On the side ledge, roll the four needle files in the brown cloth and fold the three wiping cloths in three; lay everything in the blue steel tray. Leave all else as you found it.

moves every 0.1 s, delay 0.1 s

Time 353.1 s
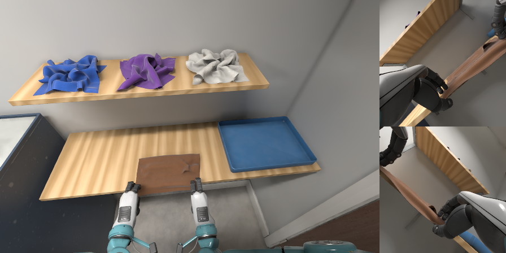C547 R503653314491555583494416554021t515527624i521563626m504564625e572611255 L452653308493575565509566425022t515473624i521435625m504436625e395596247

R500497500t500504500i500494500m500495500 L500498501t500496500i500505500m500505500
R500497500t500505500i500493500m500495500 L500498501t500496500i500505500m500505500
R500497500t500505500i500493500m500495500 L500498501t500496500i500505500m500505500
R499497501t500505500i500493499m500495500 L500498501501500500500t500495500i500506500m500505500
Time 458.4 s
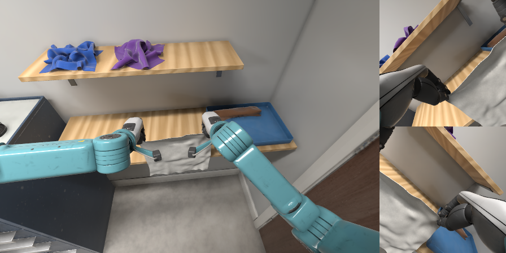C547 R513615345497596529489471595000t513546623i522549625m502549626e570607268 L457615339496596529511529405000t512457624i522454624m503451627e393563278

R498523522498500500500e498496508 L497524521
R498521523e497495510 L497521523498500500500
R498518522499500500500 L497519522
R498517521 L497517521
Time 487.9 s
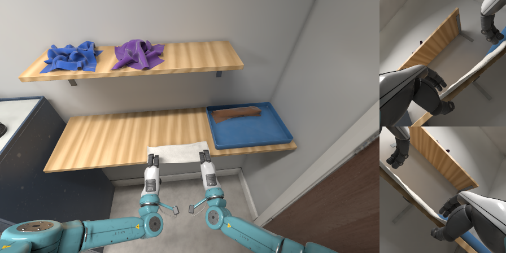C547 R512654343490552585494415552040t515519624i521574625m504574625e567613252 L464652338490552585506586448040t515481624i521426625m504426626e421602261

R500498510495500499500 L500498511495500500500
R500498507497500499500 L500498507497500500500
L500498503
hold
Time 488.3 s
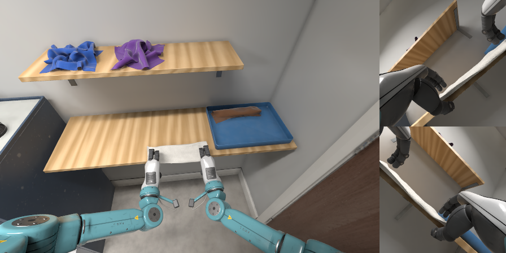C547 R512653347491557582493418557040t515519624i521574625m504574625e568612253 L464651342491557582506582443040t515481624i521426625m504426626e419600263

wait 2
Rt500506500i500496500m500495500 Lt500495500i500504500m500505500
R500499499 L500500499
R500499498t500506500 L500499499i500504500m500506500e498497503
R500499498t500505500i500496500m500495500 L500498498t500496500i500504500m500506500
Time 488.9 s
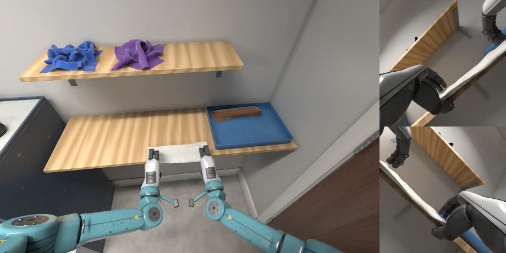C547 R512653347491557582493418557033t515523625i521571625m504571625e568612253 L464651342491557582506582443034t515478624i521429625m504429626e419600263

R500499499t500504500 Lt500497500i500504500m500506500
R501499499t500504500i500496500m500495500 L500499499t500497500i500504500m500506499
R501499498t500504500i500496500m500495500 L500499499t500496500i500504500m500506499
R500498498t500504500m500495500 L500498499t500496500i500504500m500505500
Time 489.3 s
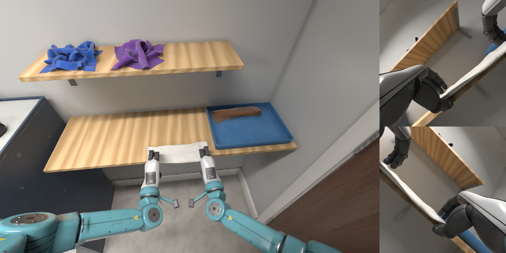C547 R512652346491557582493418557024t515528625i521568625m504566625e568612252 L465650341491557582506582443024t515474624i521433625m504436625e418599264

Rt500504500i500496500m500495500 L500498499t500496500i500504500m500504500
R500499499t500505500i500496500m500495500 L500499499t500496500i500504500m500504500
R501499498t499505500m500495500 L500499498t500496500i500504500m500505500
R501499498t499505500i500496500m500495500 L500499498t500496500i500504500m500505500
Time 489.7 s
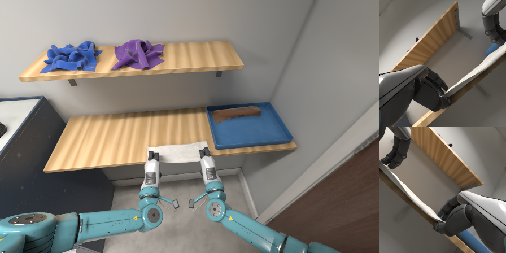C547 R512652346491557582493418557015t516532625i521564625m504561625e569612252 L465650341491557582506582443016t516470624i521438625m504441625e418599264

R500499498t500505500i500496500m500495500 L500498499t499496500i500504500m500505500
R500498499t500505500i500496500m500495500 L500499499t499496500i500504500m500505500
R500499499t500505500i500496500m500495500 Lt500496500i500505500m500505500
Rt500505500i500496501m500494500 Lt500495500i500505500m500505500
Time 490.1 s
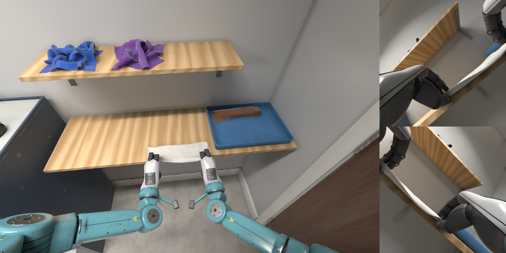C547 R512651345491557582493418557003t515538625i521558625m504555626e569613251 L464649340491557582506582443005t515465624i521443625m504448625e417599263

Rt500507499i500496500m500494499 Lt500495500i500505500m500504500
Rt500507499i500494500m500498499 Lt500495500i500505500
Rt500506499i500492499m500498498 Lt500493500i500506499
Rt500503498 Lt500496499
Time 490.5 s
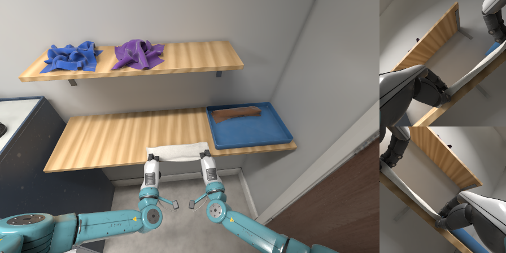C547 R512651345491557582493418557000t515540626i521556626m504553627e569613251 L465649340491557582506582443000t515463625i521447626m504451626e417599263

Rt500508497m500495498 Lt501486496i499509497m501506497
Rt501519493i499488495m501492496 Lt502476490i498515493m501510495
Rt503529489i498482492m501489495 Lt503469486i497520491m501512493
R500501500499500500500t503532486i497480490m501488494
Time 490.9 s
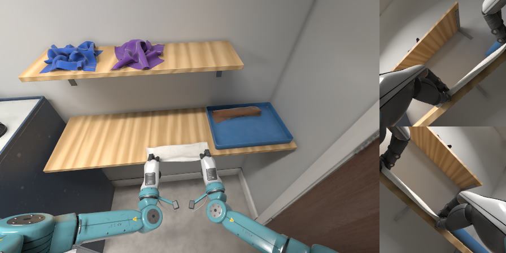C547 R512651345491557582493418556000t515539626i522553627m504553626e569613251 L465649340491557582506582443000t515462626i522449626m504451626e417599263

L500500500
hold
Ri497481491 L500500500499500500500m498511494
hold
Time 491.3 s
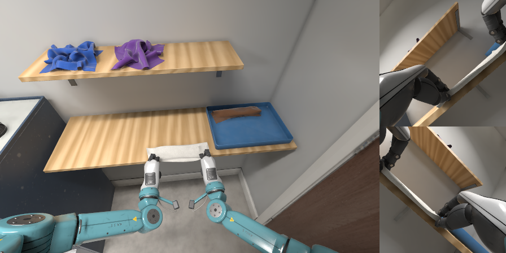C547 R512651345491557581493418557000t515540625i523552626m504553626e570613251 L465649340491557582506582443000t516461625i522449626m507451626e417599263

hold
hold
hold
R501500500
R501499500 L499499501
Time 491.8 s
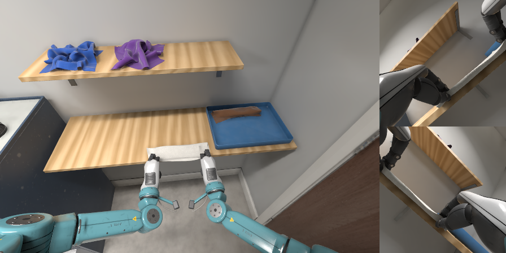C547 R512651345491557581493418557000t514541625i519553626m503553626e570613251 L465649340491558581506582443000t516461625i522449626m507451626e417599263

R501496501 L499496501
R500492501 L500494501
R500489502 L500491501
R500486503 L499489502
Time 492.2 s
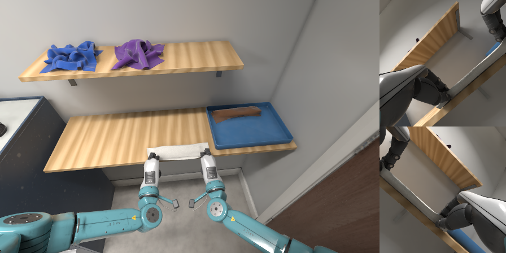C547 R512648345491558581493418557000t514541625i519553626m503552626e570613250 L465647340491558581506582443000t515461625i522449626m507451626e416599264

R500483506 L499485504
R500480508 L499482506
R499478508 L499479507
R499476507 L498478507
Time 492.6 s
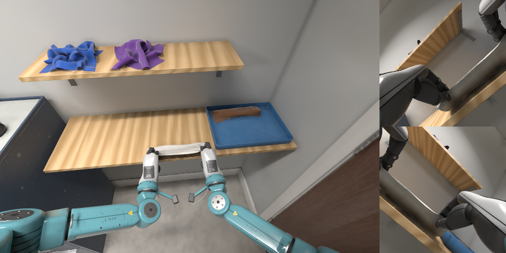C547 R512641347491558581493418557000t514541625i519553626m503551626e571612249 L464641342491558581506582443000t516461625i522449626m507451626e413597265

R500475506499500500500 L499477506499500500500e490489507
R500474505498500500500 L499475505498500500500e489487508
R500473505497500500500 L500473505497500500500e488487507
R500472506 L499472505e489488506
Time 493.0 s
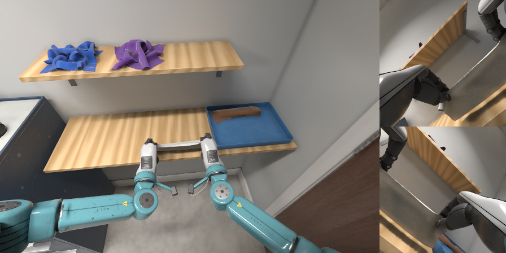C547 R511630350491560580493420559000t514541625i519553626m503551626e572612249 L464630345491559580506581441000t515461625i522449626m507451627e408592267

R500477505498500500500 L499476504498500500500
R500483503 L499484503
R500491501 L500491502
hold
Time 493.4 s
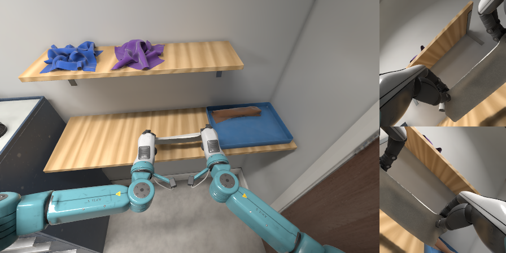C547 R511622351491562578493421561000t514541625i519553626m503551626e572612250 L464622346491561578506579439000t515461625i522449626m507451627e405588269

hold
hold
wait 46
B502500495
B507501482
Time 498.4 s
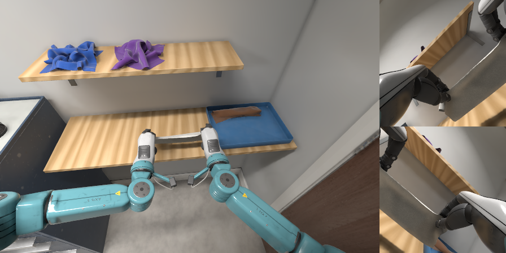C547 R511622351491562578494421561000t514541625i519553626m503551626e572612250 L464621346491561579507579439000t515461625i522449626m507451627e405588269

B513502466
B518502452
B523502442
L500500500 B526503434
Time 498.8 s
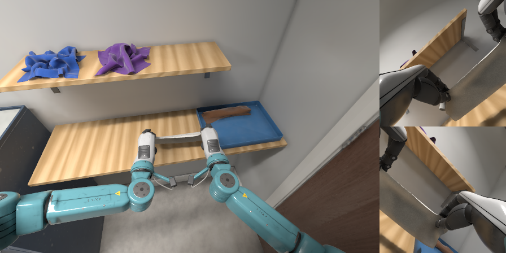C547 R511621351491561578493421561000t514541625i519553626m503551626e572612250 L464621346491561579507579439000t515461625i522449626m507451627e405588269

B527503430
B527503430
B525502434
B522502442
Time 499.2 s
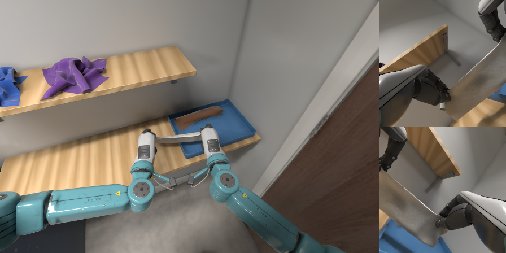C547 R511622351491562578493421561000t514541625i519553626m503551626e572612250 L464622346491561579507579439000t515461625i522449626m507451627e405588269

B517502454
B512502468
B506501483
Rm501491495
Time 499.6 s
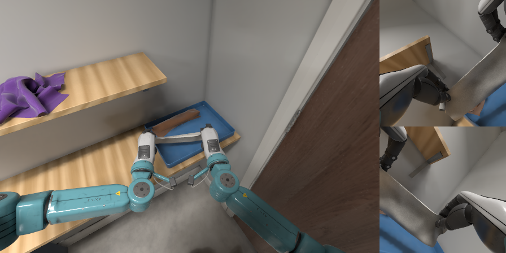C547 R511622351491562578493421561000t514541625i519553626m503551626e572612250 L464622346491561578507579439000t515461625i522449626m507451627e405588270

hold
hold
hold
hold
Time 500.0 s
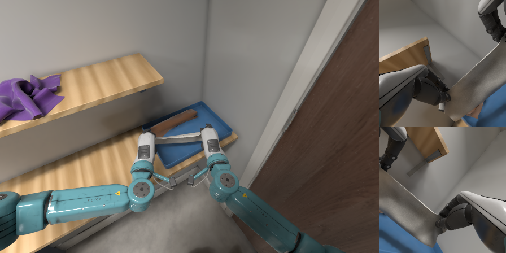C547 R511621351491561578493421561000t514541625i519553626m503550625e572612250 L464621346491561579507579439000t515461625i522449626m507451627e405588270

hold
hold
R500500500 L500500500
R500500505 L501500501499499500500
R500500512499498500500 L503500503498498500500
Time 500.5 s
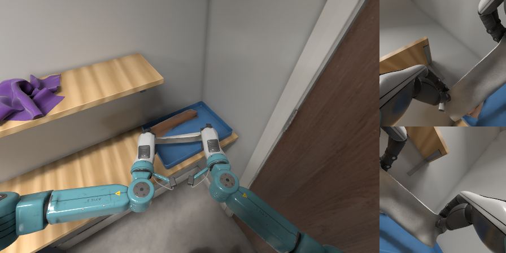C547 R511622351491562578493421561000t514541625i519553626m503550625e572612250 L464621346491561579507579439000t515461625i522449626m507451627e405588269

R500500521497497499500 L505500507498497499500
R500499529496495499500 L506500510497496499500
R500499532495495499500 L507499511496495499500
R500500532495495499500 L507499512495495499500
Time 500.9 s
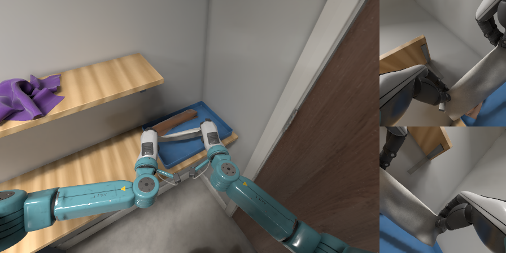C547 R511622359488564576490423563000t514541625i519553626m503550625e572611257 L466622349488564576510577437000t515461625i522449626m507451627e408589271

R500500530496494499500 L506500512495495499500
R500500529496494499500 L505501512495495499500
R500500528495495499500e506484530 L505501513496494499500
R500501526495495499500e505483529 L505500514496494499500
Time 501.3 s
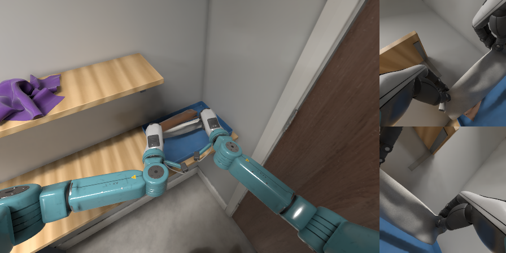C547 R511622372484569570484428567000t514541625i519553626m503550625e573606269 L468622354484569570516572433000t515461625i522449626m507451627e414589274

R500501525495495499500e504483527 L504500514496495499500
R500501523496494499500e502482525 L503501514495495499500
R500502522496495498500 L502502514495495499500
R501503522495496498500 L502503514495496499500
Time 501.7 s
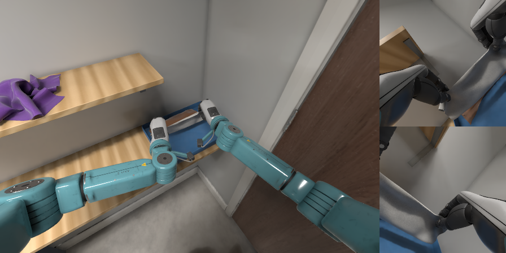C547 R510622383480574564477433570000t514541625i519553626m503550625e574599281 L470623359479574564523567430000t515461625i522449626m507451627e421589277

R500508520494497498500 L501508514494497498500
R501515519493498498500 L500515515493498497500
R500519515493500498500 L498519514493499497500
R500516511494500498500 L498517511495500498500e507497504
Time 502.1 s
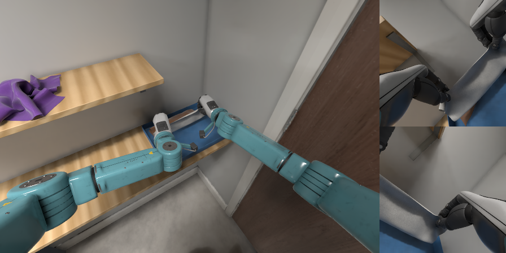C547 R510625390479579558472438574000t514541625i519553626m503550625e572592289 L470625364478579558528562426000t515461625i522449626m507451627e428588280

R501511506 L498511507497501499500
hold
R501502500
hold
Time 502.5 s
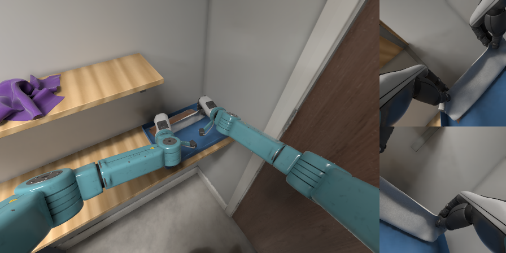C547 R510631394480583553471444577000t514541625i519553626m503550625e568589293 L470631369481583552529556422000t515461625i522449626m507450627e430587281

hold
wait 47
R498499504 L496500504
R495498509 L494499508
R493498512 L492499511
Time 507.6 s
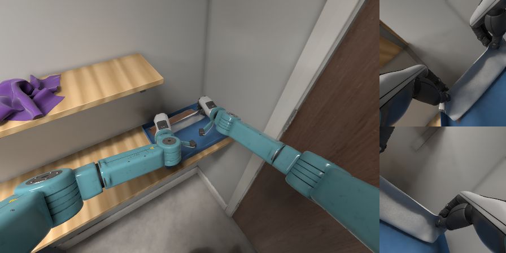C547 R510631395480583553471444577000t514541625i519553626m503550625e567589293 L470631369481583552529556422000t515461625i522449626m507450627e430587281

R493500511 L492499511
R496501507499501499500 L494500507
R499503503 L497503502499500500500
R501507499498500499500 L499507499498500500500
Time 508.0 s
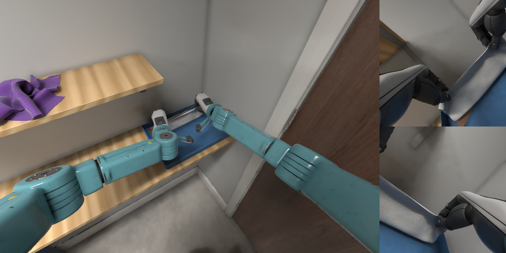C547 R507631399481583552471444578000t514541625i519553626m503550625e562586296 L467631373481583552529556422000t515461625i522449626m507450627e430585282

R503512497497500499500 L501511497497500499500
R505513495495500498500 L503513494495500498500
R506513492494500498500 L504513492494500498500
R507513491493500497500 L504513491493500498500
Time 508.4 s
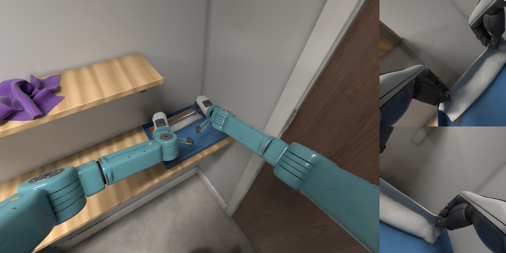C547 R508635397482585549470448580000t514541625i519553626m503550625e561586297 L468635372482586548530552420000t515461625i522449626m507450627e431586281

R507513491493500497500 L505513490493500498500
R506512492492500497500 L505512490493500497500
R506513492492500497500 L504513491492500497500
R506512492492500497500 L504512492492500497500
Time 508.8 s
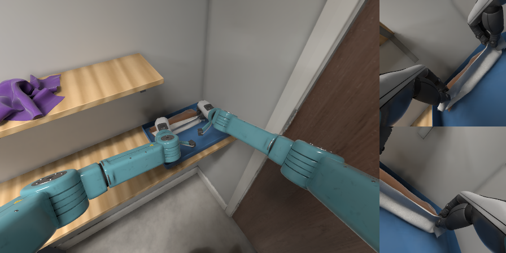C547 R510640394485591540468457585000t514541625i519553626m503550625e565584298 L471640368485591540532542415000t515461625i522449626m507450627e432588281

R506512492492500497500 L504512492492500498500
R506511492492500497500 L503511492492500498500e501499502
R506510493492500497500 L503510493492500497500
R505508494493500497500 L502508494494500498500
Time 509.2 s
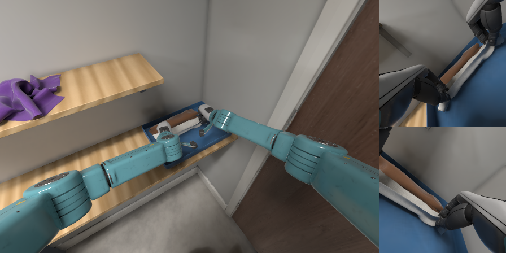C547 R512645390489595530467468589000t514541625i519553626m503550625e566581300 L473645365489595529533531411000t515461625i522449626m507450627e434588281

R504505496495500498500 L502505495496500499500
L500503497497500499500
hold
hold
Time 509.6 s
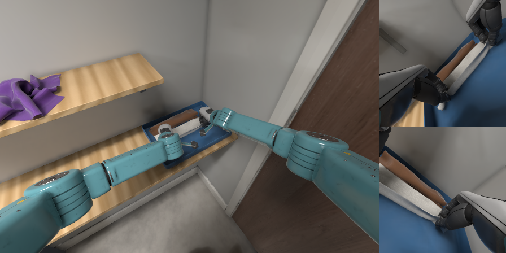C547 R514647388491597523466475591000t514541625i519553626m503550625e566579301 L474647363491597523534525409000t515461625i522449626m507450627e434588281

hold
R502502499502500500500 L499502498502500501500
R502501498505500501500 L500502498505500502500
R502501497507500503500 L500502497508500503500
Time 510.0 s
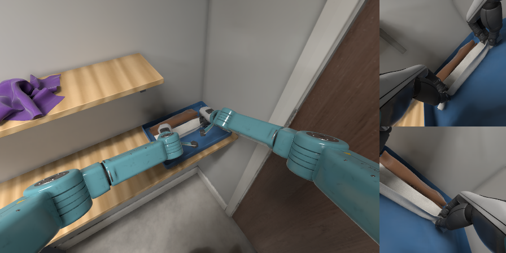C547 R514647388491597524466474591000t514541625i519553626m503550625e566580300 L474647363491597524534525409000t515461625i522449626m507450627e434588281

R502501497509500504500 L501501496509500504500
R502501497511500504500 L500501495510500504500
R503501497511500503500e505519483 L501501496510500504500
R503500497508500503500 L500501497509500504500
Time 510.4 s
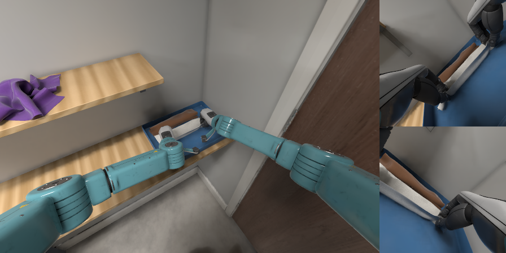C547 R514647387486592536468462587000t514541625i519553626m503550625e569586295 L474647362487593535533538413000t515461625i522449626m507450627e434590279

R502500498506500502500 L500501497506500503500
L500501498503501501500
hold
hold
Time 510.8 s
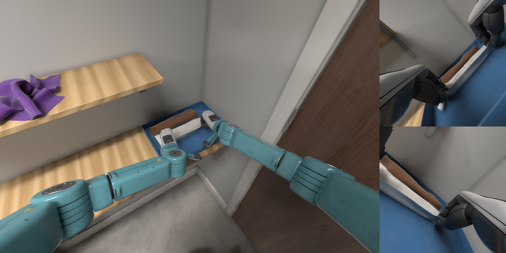C547 R514647387484588544469453583000t514541625i519553626m503550625e570591291 L475647361484589544531546417000t515461625i522449626m507450627e435592277

hold
hold
R501500500t504526488i500484492m502494496 Lt503474489i498516493m498510494
R501499500499501500500t502509495i501498497m501505499 L499499500499500500500t502490495i499498500m498499497
R501499500498501499500t501486499i502515500m501520501 Lt501512499i501483500m498484499
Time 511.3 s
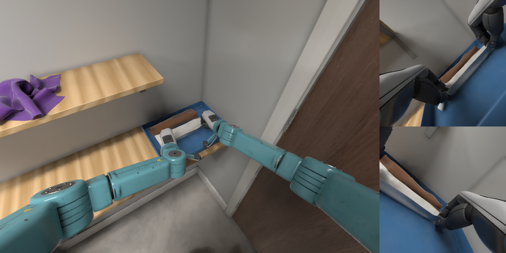C547 R514647387484588544469453583000t514541625i519553626m503550625e570591291 L475647361484588544531547417000t514461625i521449626m506450627e435592277

R501499500t501476500i502523500m500525501 L498499499498500500500t502521499i503479500m499476499
R500499499t500474500i502523500 L500498499498500499500t501525500i502479499m499477499
R500499498498499500500t500485500i501512500 L501498499t500515500
R500500498497499499500t500491500i501503500 L501499499498500499500t500509500m500495500
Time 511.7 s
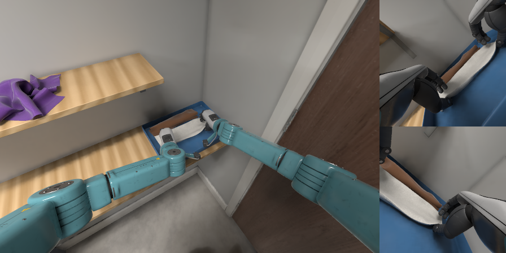C547 R515646387485589543469455584033t515524624i520573625m504573626e571590291 L475646361484590541531544416032t515476624i521430626m504429625e434591277

R501500498496500498500t500493500 L501500498496500499500i500499500
R501500498496500498500i500499500 L501500498496500499500t500505501
R501499498496500499500 L501499498496500499500t500504501
R501499498497500499500 L501499498497500499500
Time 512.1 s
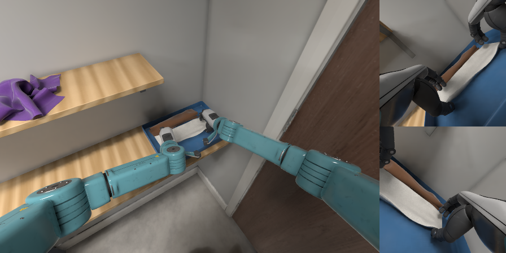C547 R515645386486591538468460586043t515518624i521576625m504576626e573587294 L475646360486592538532540414043t515482624i521424625m504424625e434591278

R501498498497500499500 L502498498498500499500
R501496498t500501501 L502496498498500499500t500499500
R501494498498500500500t500502501 L501494498498500499500t500498500
R502493498498500499500t500503500 L501493498t500497500
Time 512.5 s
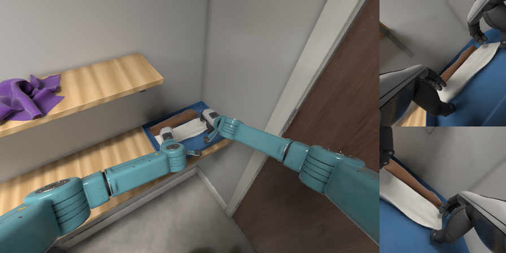C547 R516645385488593534468464587046t515515624i521576625m504576626e574585295 L476645359487593534532536413046t515485625i521425626m504424625e433591278

R501491498t500502500 L501492498499500500500e496495504
R501489496500500500500 L501489497500501500500
R501487495502501501500 L501486495501501500500
R499483494503502501500 L499483493502501501500
